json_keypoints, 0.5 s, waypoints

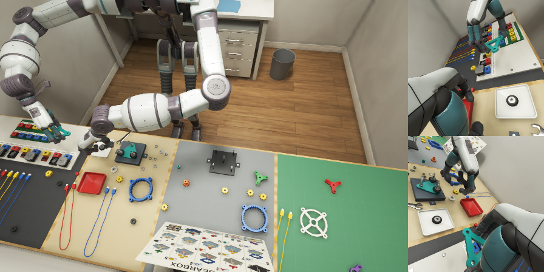R 650 -395 138, 0 0 -100, 79 61 0, 68, tips 21 13 153, 29 100 154, 6 101 155. L 705 -161 117, 0 1 -100, -45 89 1, 28, tips 24 -24 133, 25 -92 135, 9 -54 92. Base. Camera 1069 439 984, -51 -13 -85, -18 98 -4
{"right": {"points": [650.4, -395.1, 257.6, 615.9, -421.9, 137.6, 685.0, -368.2, 137.6], "thumb": [20.9, 12.8, 153.5], "index": [29.4, 100.4, 154.5], "middle": [5.8, 101.2, 154.6]}, "left": {"points": [705.3, -162.2, 236.7, 694.5, -139.3, 116.9, 716.2, -182.3, 116.4], "thumb": [24.2, -24.5, 133.2], "index": [24.8, -92.0, 135.3], "middle": [8.5, -54.1, 91.6]}, "base": [0.0, 0.0, 0.000]}

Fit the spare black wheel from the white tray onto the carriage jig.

{"right": {"points": [650.4, -395.2, 258.0, 621.7, -417.6, 138.0, 679.3, -372.9, 138.0], "thumb": [21.7, 33.6, 151.6], "index": [29.2, 87.2, 153.3], "middle": [5.8, 94.2, 153.4]}, "left": {"points": [647.2, -229.1, 193.9, 628.5, -211.3, 74.2, 664.1, -244.4, 73.6], "thumb": [24.3, -23.7, 133.3], "index": [24.3, -92.3, 135.1], "middle": [8.6, -54.2, 92.2]}, "base": [0.0, 0.2, 0.000]}
